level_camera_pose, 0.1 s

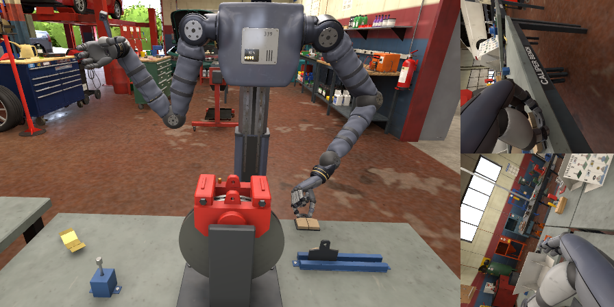R -356 30 806, 60 -13 -79, -75 24 -61, 96, tips 15 -12 123, 21 106 124, 4 106 125, -13 107 122, -28 104 102. L 264 561 769, -2 71 -70, 100 0 -3, 11, tips 15 -28 124, 16 -63 125, 7 -44 69, -10 -40 61, -21 -39 55. Base. Camera 568, 1 40 92, 100 -2 0
R411508451560487421425524439096t500500500i500500500m500500500r500500500l500500500 L566640442498571430600500497011t500500500i500500500m500500500r500500500l500500500 B500500500

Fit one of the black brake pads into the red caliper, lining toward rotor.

L566638442498578437600500497000t501490498i501510497m500500498r499500498l500499499
